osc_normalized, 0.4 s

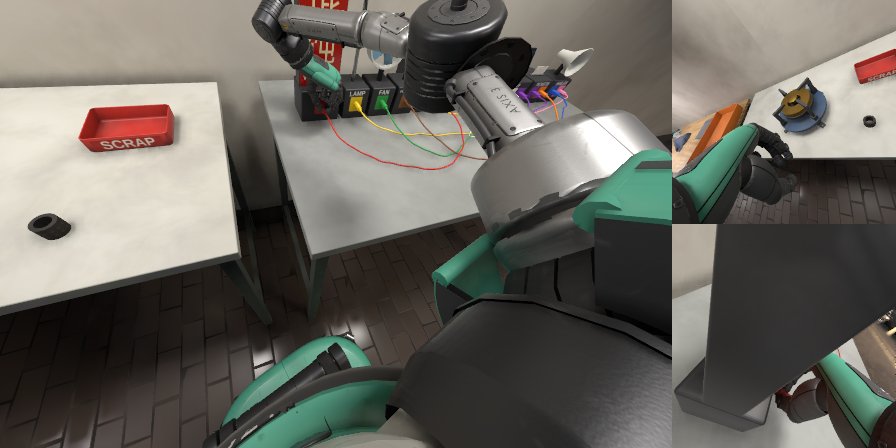R 646 -380 55, 9 -8 -99, -36 -93 4, 5, tips 13 39 123, 24 59 125, 6 59 125, -10 43 56, -22 42 51. L 393 392 300, 1 -1 -100, -96 -27 0, 19, tips 15 -29 124, 24 -63 125, 6 -64 125, -10 -40 66, -21 -39 59. Base. Head -34 46. Camera 154 -45 381, 41 -39 -82, -55 -83 12

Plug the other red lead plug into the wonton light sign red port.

[-0.019, 0.001, 0.000, 0.000, 0.000, 0.000, 1.00, -0.009, -0.012, 0.006, 0.000, 0.008, 0.007, 0.005, 0.011, 0.006, 0.000, 0.000, 0.000, 0.000, 0.000, 0.000, 0.000, 0.000, 0.000, 0.000, 0.000, 0.000, 0.60, 0.000, 0.000, 0.000, 0.000, 0.000, 0.000, 0.000, 0.000, 0.000, 0.000, 0.000, 0.000, 0.000, 0.000, 0.000, 0.000, 0.000, 0.000, 0.000, 0.000]
